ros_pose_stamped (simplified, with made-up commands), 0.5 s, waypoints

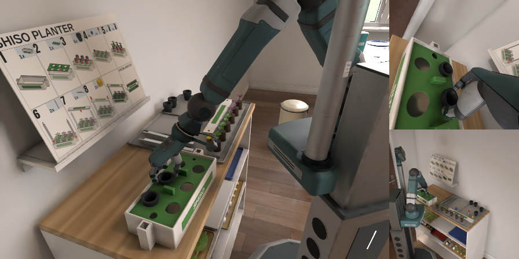R 85 543 945, 17 3 -99, -17 99 0, 27, tips 15 18 124, 15 74 126, 6 44 63. Base. Camera -497 587 1438, 84 -20 -51, -25 -97 -4
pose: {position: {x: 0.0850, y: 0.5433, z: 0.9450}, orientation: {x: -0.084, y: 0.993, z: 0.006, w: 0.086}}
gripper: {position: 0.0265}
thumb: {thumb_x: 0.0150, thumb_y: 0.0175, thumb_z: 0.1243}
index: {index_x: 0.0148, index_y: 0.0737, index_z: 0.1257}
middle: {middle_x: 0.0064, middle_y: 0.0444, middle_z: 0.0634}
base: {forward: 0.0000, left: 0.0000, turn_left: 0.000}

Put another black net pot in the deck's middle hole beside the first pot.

pose: {position: {x: 0.0856, y: 0.5432, z: 0.9411}, orientation: {x: -0.085, y: 0.993, z: 0.007, w: 0.085}}
gripper: {position: 0.0272}
thumb: {thumb_x: 0.0150, thumb_y: 0.0160, thumb_z: 0.1243}
index: {index_x: 0.0150, index_y: 0.0748, index_z: 0.1256}
middle: {middle_x: 0.0064, middle_y: 0.0444, middle_z: 0.0633}
base: {forward: -0.0001, left: 0.0000, turn_left: 0.000}
